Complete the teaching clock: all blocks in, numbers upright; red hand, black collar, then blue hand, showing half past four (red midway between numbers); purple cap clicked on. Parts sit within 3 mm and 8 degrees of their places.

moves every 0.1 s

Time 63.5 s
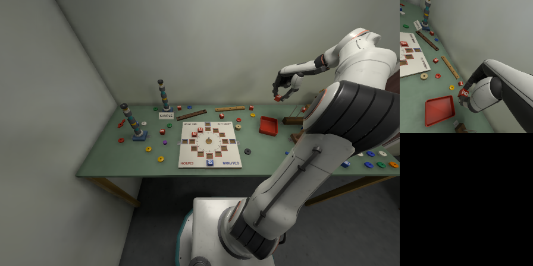C550 R605602397500600500447500585009t521545676i522587678m510564589r485561579l469559572e564539290 E500550

hold
hold
R490502496500498500500
R479505492500495500500
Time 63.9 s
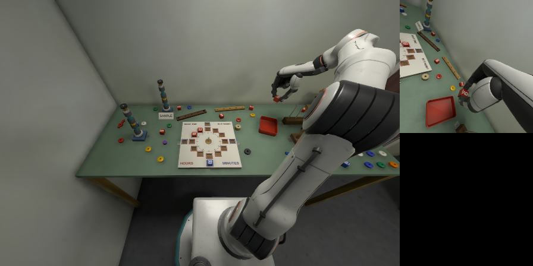C550 R603603396500600500445500583009t521545676i522587678m510564589r485561579l469559572e564539289 E500550

R466508488500492500500
R458510486500490500500
R453512484500488500500
R452512484500488500500
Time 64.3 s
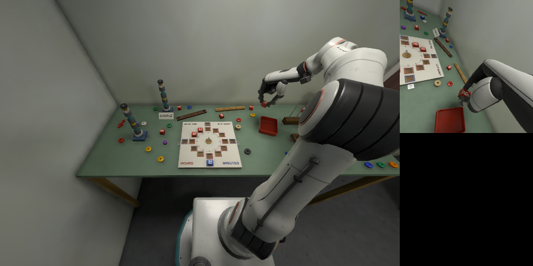C550 R587607391501600501434500575009t521545676i522587678m510564589r485561579l469559572e556534283 E500550

R451512483500488501500
R452512484499488501500
R452513484499487501500
R451513484499487501500
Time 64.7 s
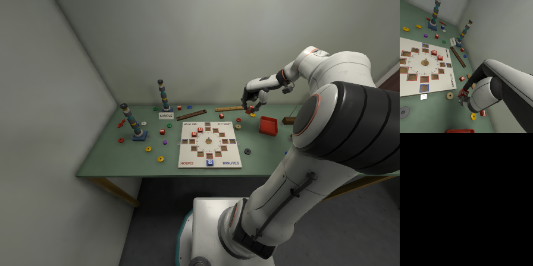C550 R564613384501600500420500560009t521545676i522587678m510564589r485561579l469559572e549532277 E500550

R452512484500488501500
R451512483500488501500
R453512483499488501500
R452513484499488501500
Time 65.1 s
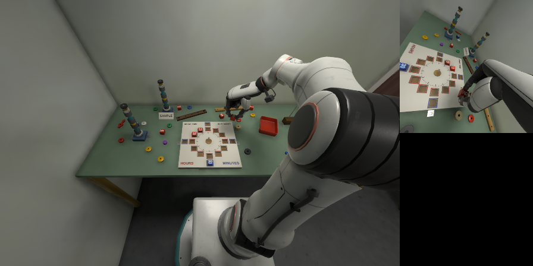C550 R545618378501600500411501546009t521545676i522587678m510564589r485561579l469559572e544530272 E500550

R453513484500488501500
R452513484500488501500
R452512484500488501500
R452513484500488501500
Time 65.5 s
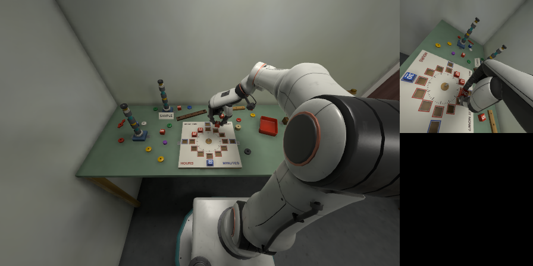C550 R522625370501600500404501527009t521545676i522587678m510564589r485561579l469559572e541530269 E500550

R452513484500488501500
R452513484499488502500
R456512485500489502500
R458512486500490501500
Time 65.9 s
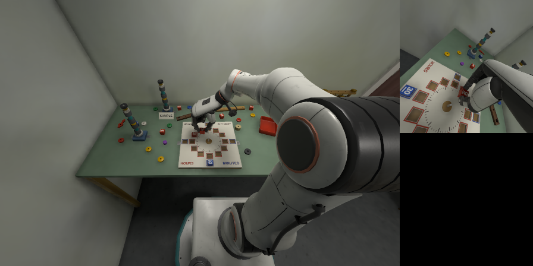C550 R502631363501600500400501510009t521545676i522587678m510564589r485561579l469559572e539530269 E500550

R464511488500491501500
R471512490500493502500
R480515493500495502500
R488518496500497501500
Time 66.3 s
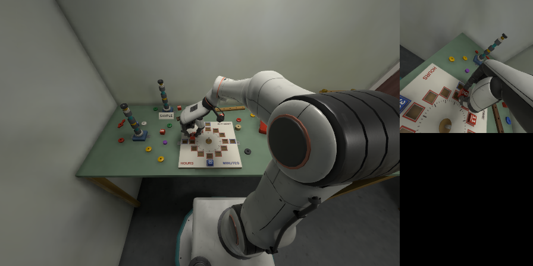C550 R491636360501600500400501500009t521545676i522587678m510564589r485561579l469559572e538530272 E500550

R495516499
R499512499
R501506500
hold
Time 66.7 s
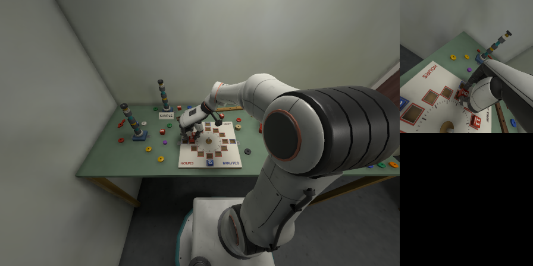C550 R489642359501600500400501499009t521545676i522587678m510564589r485561579l469559572e537531274 E500550

hold
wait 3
R502499499
hold
hold
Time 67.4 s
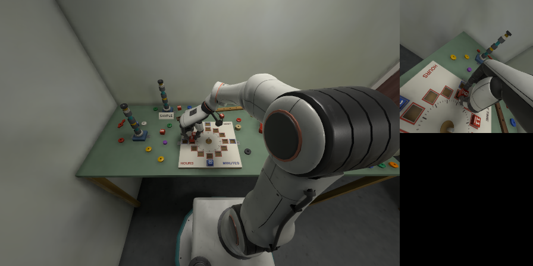C550 R490642359500600500400500499009t521545676i522587678m510564589r485561579l469559572e537530274 E500550

R501500500
hold
hold
Rt503515496
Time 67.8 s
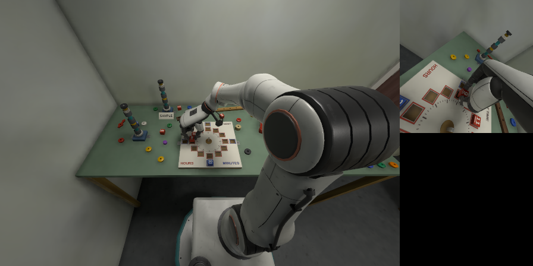C550 R490642360500600500400500499009t521545676i522587678m510564589r485561579l469559572e537531274 E500550

R500499499
hold
hold
hold
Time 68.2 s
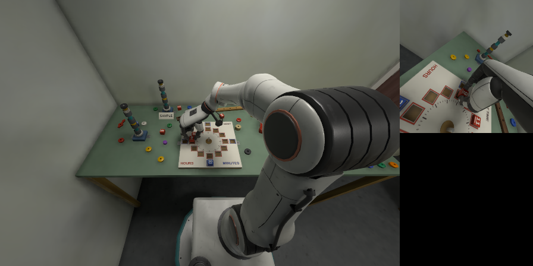C550 R490642359500600500400500499009t523545676i522587678m510564589r485561579l469559572e537530274 E500550

R501501498
R501503497
R501504498500501500500
R500503499
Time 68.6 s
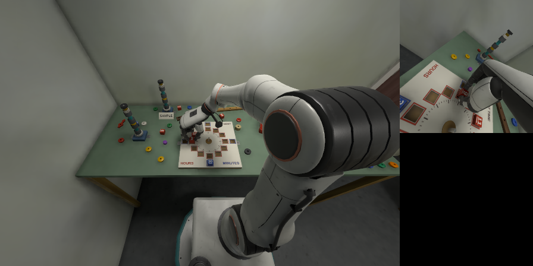C550 R490644359501600500400501500009t523545676i522587678m510564589r485561579l469559572e537530274 E500550

R500504499
R501504499
R501504499
R501504499
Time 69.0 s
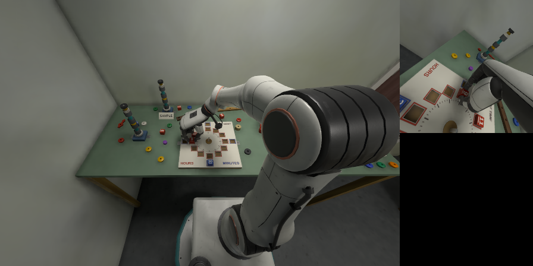C550 R490645359501600500400501500009t522545676i522587678m510564589r485561579l469559572e537531275 E500550

hold
R501500499
R500500499
hold
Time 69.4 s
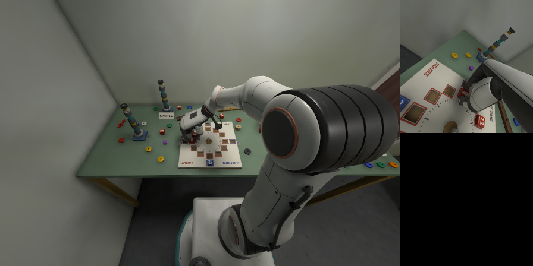C550 R489646359501600500400501500009t522545676i522587678m510564589r485561579l469559572e537531275 E500550

hold
hold
R501499500t501507498i501493498
R501498500t499500500i500499500l500500501
Rt500499500i500501500l500500501
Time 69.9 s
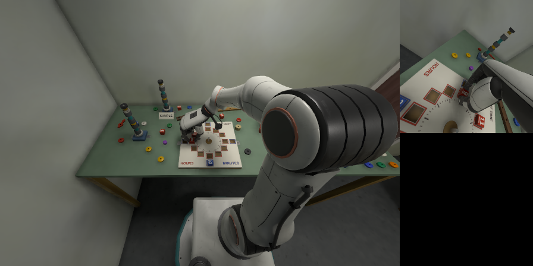C550 R490646359501600500400501500010t522544676i522587678m510564589r485561579l469559572e537531276 E500550

Rt500499500i500502500l501500500
Rt501498500i500502500l501500500
Rt500498500i499502500
Rt500492500i500508500m500497504r500497504l501498503
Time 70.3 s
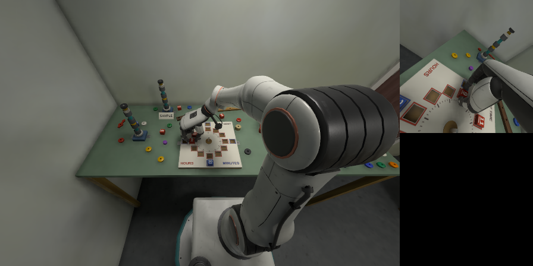C550 R490646359501600500400501500014t522542677i522590678m510564589r485561579l469559572e537531275 E500550

Ri499508500m500499505r501496505l500498503
Ri500507500m499498511r500497509l501497508
Rm499501507r500499505l500499505
R500498499t499502500i500498500m499500510r500500509l501498508
